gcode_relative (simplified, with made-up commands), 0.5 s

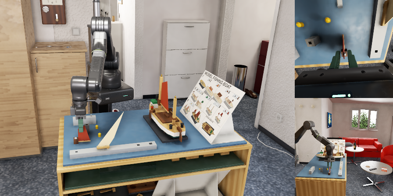R 578 -370 89, -1 -3 -100, 97 -25 0, 21. Base. Camera 1787 -701 713, -81 47 -35, 49 87 3

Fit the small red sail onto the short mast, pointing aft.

G91 G1 X-0.2 Y0.2 Z-10.9 A0.0 B0.0 C0.0 S0.0
